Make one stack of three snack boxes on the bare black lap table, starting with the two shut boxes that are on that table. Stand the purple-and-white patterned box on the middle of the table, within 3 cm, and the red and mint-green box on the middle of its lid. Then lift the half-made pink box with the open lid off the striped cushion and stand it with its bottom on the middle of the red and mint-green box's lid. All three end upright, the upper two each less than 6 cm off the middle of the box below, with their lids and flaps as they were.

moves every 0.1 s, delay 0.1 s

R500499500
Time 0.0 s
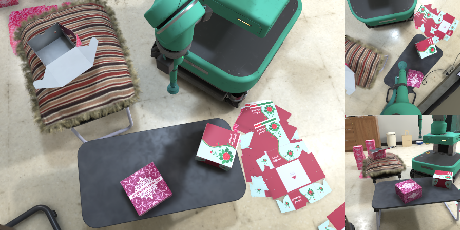C571 R504681334500600500582500443040e540559411

R498503495
R495510488
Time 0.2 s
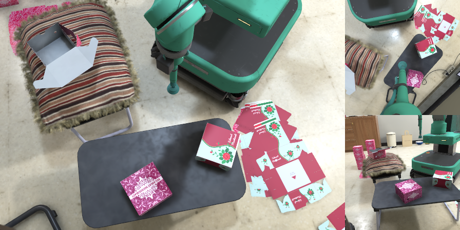C571 R504681334500600500582500443040e540559411

R491518479
R487524470
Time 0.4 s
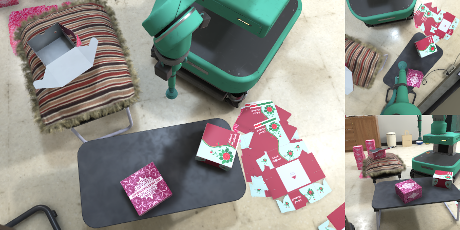C571 R503684332500600500582500443040e539560408

R486529465
R485531463
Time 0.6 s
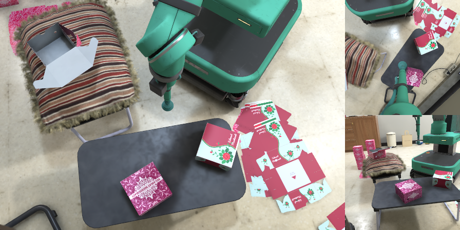C571 R499691323500600501582500443040e535565401

R484531462
R484531461
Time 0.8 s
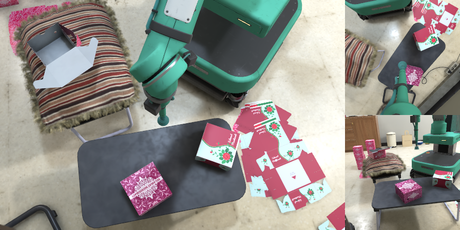C571 R497696317501600501582500443040e532571392

R484530462
R485529463
